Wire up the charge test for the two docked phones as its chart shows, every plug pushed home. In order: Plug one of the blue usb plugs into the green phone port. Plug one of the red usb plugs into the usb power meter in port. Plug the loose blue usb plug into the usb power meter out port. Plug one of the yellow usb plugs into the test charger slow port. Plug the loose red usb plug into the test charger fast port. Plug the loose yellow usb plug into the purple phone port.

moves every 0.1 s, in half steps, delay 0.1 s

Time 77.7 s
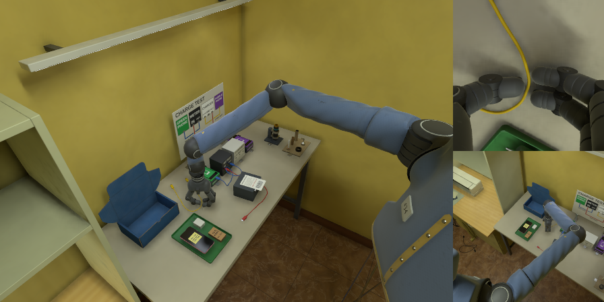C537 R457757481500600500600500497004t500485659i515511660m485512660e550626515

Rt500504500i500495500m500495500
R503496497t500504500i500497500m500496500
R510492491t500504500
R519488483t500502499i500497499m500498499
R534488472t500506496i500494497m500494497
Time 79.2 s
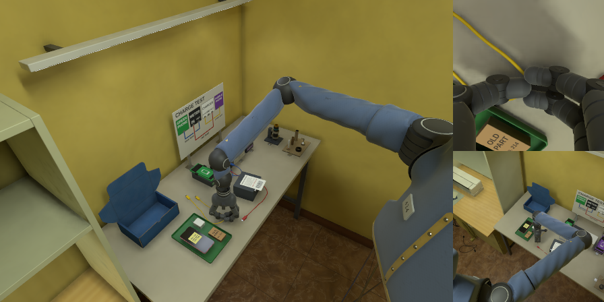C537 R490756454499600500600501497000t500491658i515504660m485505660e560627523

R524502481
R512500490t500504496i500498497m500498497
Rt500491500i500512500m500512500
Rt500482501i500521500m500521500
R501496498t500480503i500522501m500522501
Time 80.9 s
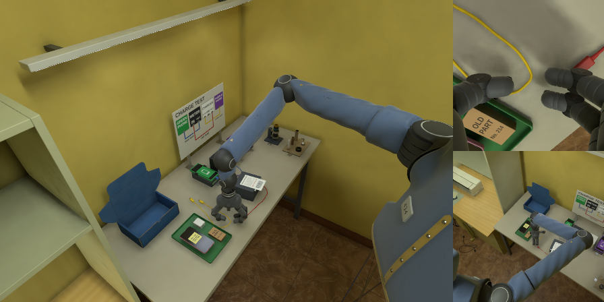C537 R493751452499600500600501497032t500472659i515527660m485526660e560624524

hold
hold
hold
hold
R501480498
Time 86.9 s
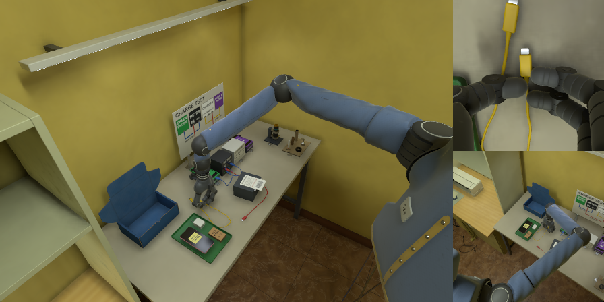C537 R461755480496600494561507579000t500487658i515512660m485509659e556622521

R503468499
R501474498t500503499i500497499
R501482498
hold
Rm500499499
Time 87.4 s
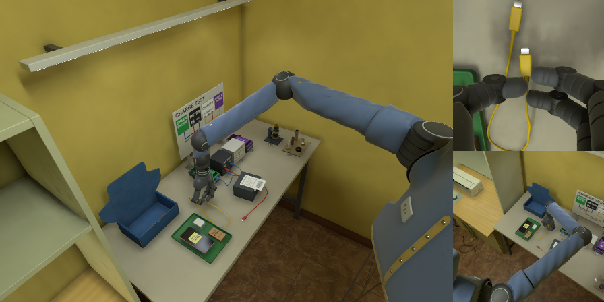C537 R461750480496600494561507579000t500488659i515512660m485508659e557620521

hold
hold
R506490500501504503500
R512480507503508503500
R520466514504512506500
R528454521505516508500
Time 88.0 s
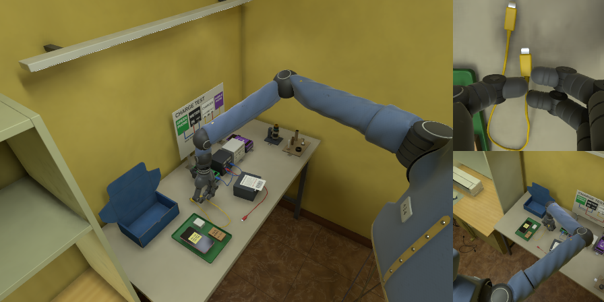C537 R463747482493600497565507576000t500488659i515512660m485508659e561618524

R539438527509522512500
R547424534510526514500e570470543
R553414541509530516500e580466544
R557410547508532518500e592472546
R561418550509528516500e591480542
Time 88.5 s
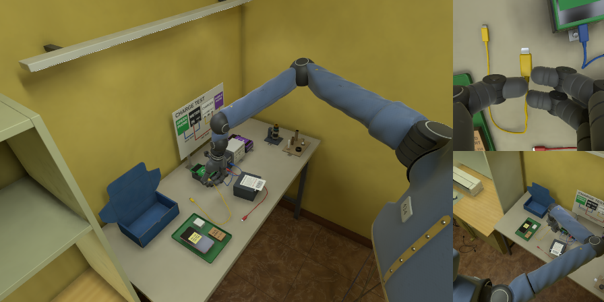C537 R476726493479597508581513558000t500488659i515512660m485508659e583609537

R563432555508524514500e591488537
R566446565507518509500e595498537
R568458570506512507500e596504533
R572474575508506501500e592506527
R577486581508502496500e594512524
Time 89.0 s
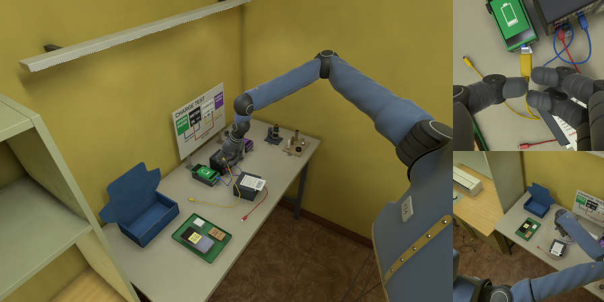C537 R494713513472594518587517546000t500488659i515512660m485508659e610608547

R576492583506498496500e591522520
R574496583507496494500e589522518
R569506579505492493500e581520512
R561518571501488492500
R549532563496482488500
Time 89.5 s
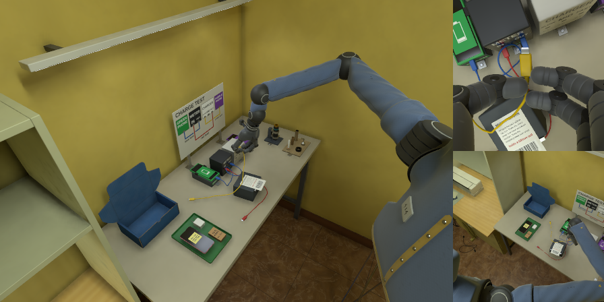C537 R514715535476595520585511552000t500488659i515512660m485508659e634614551

R535546551490476488500
R517564540485472488500
R504576531483472489500
R494580523482474491500
R487576517485478495500e460508498
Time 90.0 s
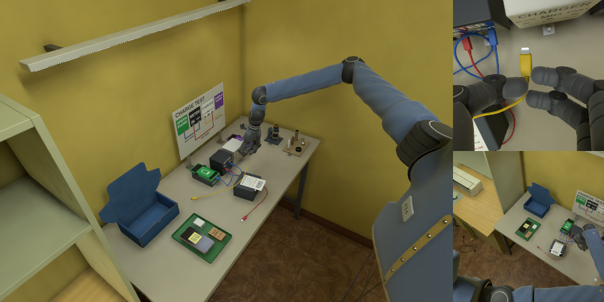C537 R517734546484599500570511570000t500488659i515512660m485508659e634618552

R487564512490486498500e459508496
R488550510494492500500e467508498
R493532508
R495518502
R498508499
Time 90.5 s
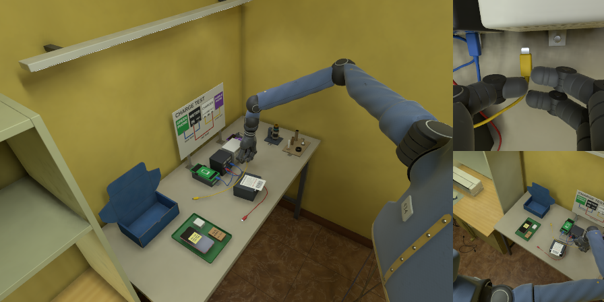C537 R514747549486599493565514574000t500488659i515512660m485508659e627620551

hold
hold
hold
R497494501
R495494502498500499500
R492496504
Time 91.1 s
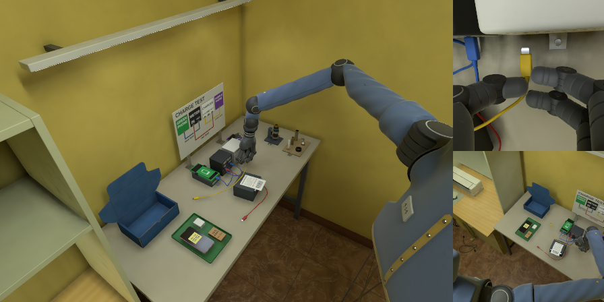C537 R513747549486599493565515574000t500488659i515512660m485508659e626620551

R492496505498498499500
R494494504497498501500
R495494502496500501500
R497496503493500502500
R497496503490500503500
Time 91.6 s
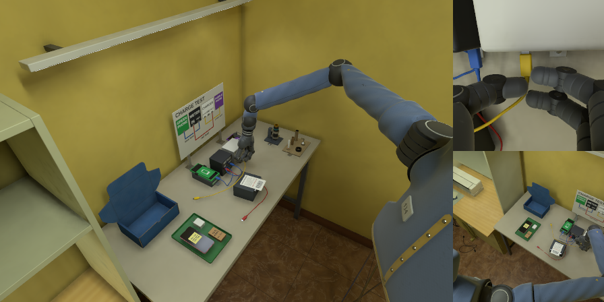C537 R511747551486598489565518574000t500488659i515512660m485508659e624620550

R497496503488500504500
R494494504487500506500
R493494506486500510500
R493494506483500511500
R493494508483500511500i500497499m500499500
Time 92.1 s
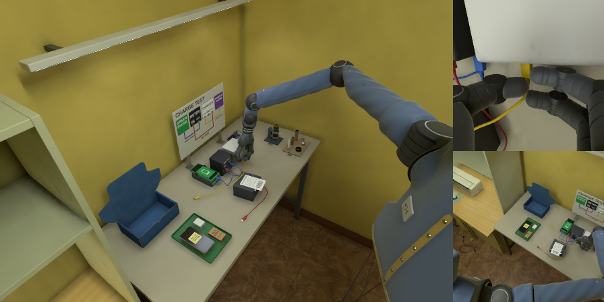C537 R510747552480595476563531571000t500488659i515511660m485508659e627622551

R490494511485500512500
R488494515487500512500t500503498
R487494517490502509500
R486494516495502507500
R486494516499502504500
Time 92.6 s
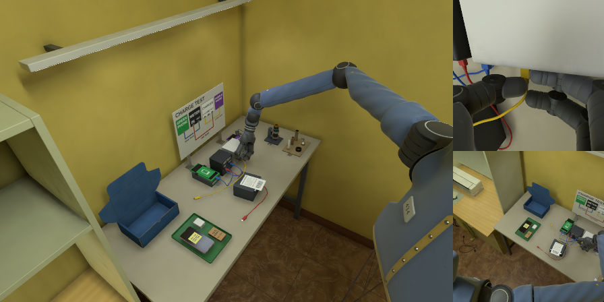C537 R510747552473590466559543568000t500487659i515510660m485507659e629624551

hold
hold
R484494515
R480492518
R478492520
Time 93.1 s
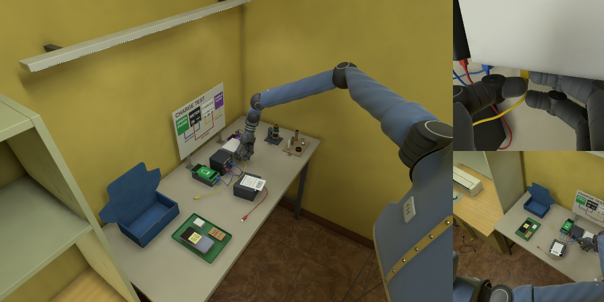C537 R510747552473590465559544568000t500487660i515510660m485507659e629624551

hold
Ri500497498
hold
hold
R490494509t500503497i500498498m500501500
R497494503500502500500t500498498i500503499m500506501
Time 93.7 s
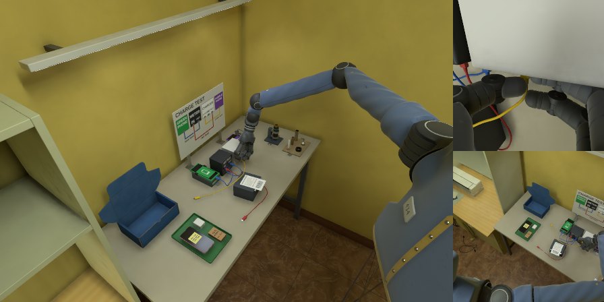C537 R509747553473590465559544568000t500486659i515510661m485507659e629624551

R500496500t500493500i500509500m500512502
R504494495500500500500t500491501i500510500m500513501
R503490492503500497500t500491501
R503490491507500494500i500504500m500504500
R503488492509500493500t500499499
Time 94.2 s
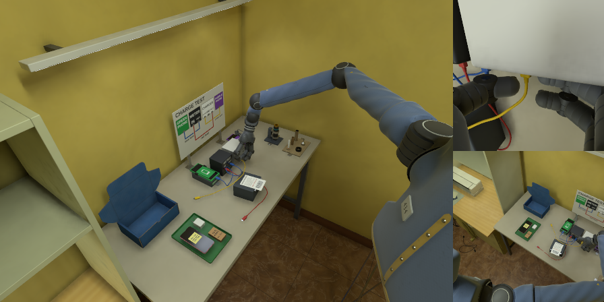C537 R509747552475591467560541569021t500477659i515520660m485521660e629623551

R505482493511502493500t500499499i500503500m500502500
R501466492508506495500t500496500i500506500m500506500
R502448488506514496500
R503440469510532497500
R504438455512554496500e542488502
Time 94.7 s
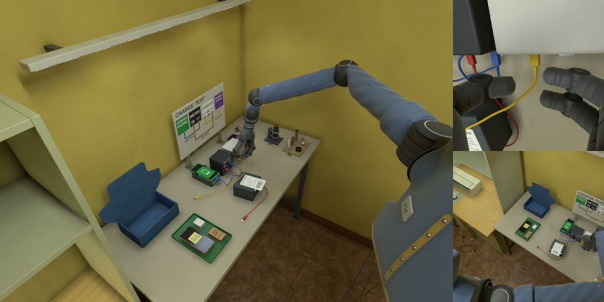C537 R510737549475594478571533563031t500473659i515526660m485526660e634621552

R504450444511566498500t500499500
R501462439510572502500
R500476441505572504500
R502484443500570506500
R504486444497570509500
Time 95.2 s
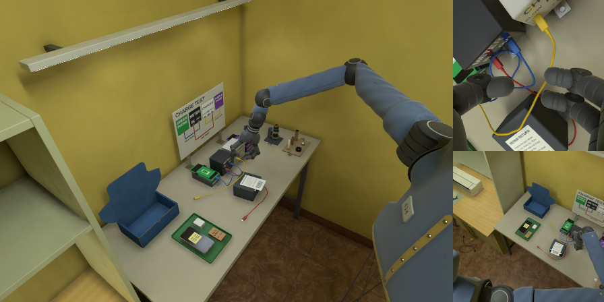C537 R510728534468595504595531508032t500472659i515526660m485526660e640620552

R504488444494570511500
R504490442491570514500e482494498
R504492442488568515500
R502492443486568516500
R504496444482568515500
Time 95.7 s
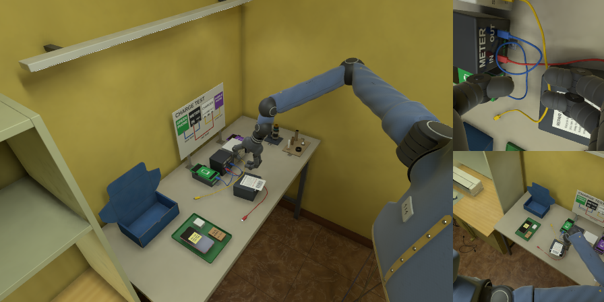C537 R511726520464591518574540446032t500472659i515526660m485526660e635620552

R503496446479566516500
R503498446479566516500e463496497
R503500446477566515500e459492496
R501500445476566514500
R503502446474568514500
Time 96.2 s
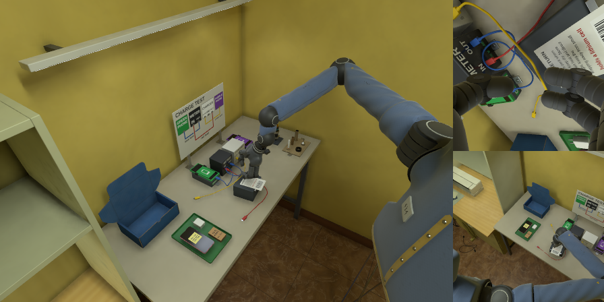C537 R511726506463590523519531407032t500472659i515526660m485526660e624619550

R502502443471568515500
R503502446472568513500
R503504446471570511500e455498490
R501506445471570509500e455496490
R502506443469570508500e455500490
